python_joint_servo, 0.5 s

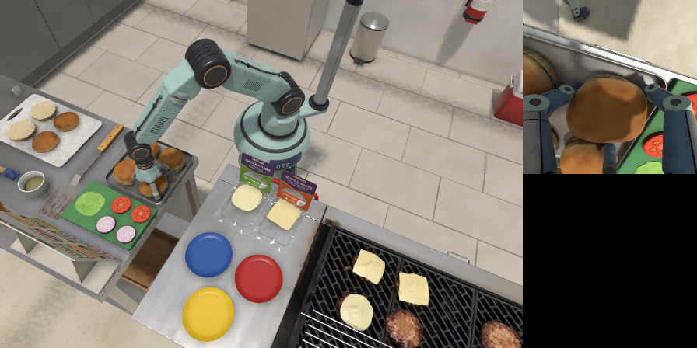R joints 82 43 97 6 40 -28, 63 -531 9, 0 0 -100, 52 -86 0, 84, tips 0 -55 146, 40 23 147, -42 24 147. Torso joints 317. Base. Camera 790 -442 1121, -49 24 -84, 35 93 5
arm.servo_j([1.437, 0.746, 1.689, 0.112, 0.696, -0.494])
arm.gripper.move(0.084)
arm.move_thumb(0.000, -0.055, 0.146)
arm.move_index(0.040, 0.023, 0.147)
arm.move_middle(-0.042, 0.024, 0.147)
torso.move(0.317)
base.move(0.000, 0.000, 0.000)

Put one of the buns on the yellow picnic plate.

arm.servo_j([1.365, 0.631, 1.662, 0.113, 0.828, -0.348])
arm.gripper.move(0.066)
arm.move_thumb(0.000, -0.052, 0.146)
arm.move_index(0.037, 0.021, 0.147)
arm.move_middle(-0.038, 0.022, 0.146)
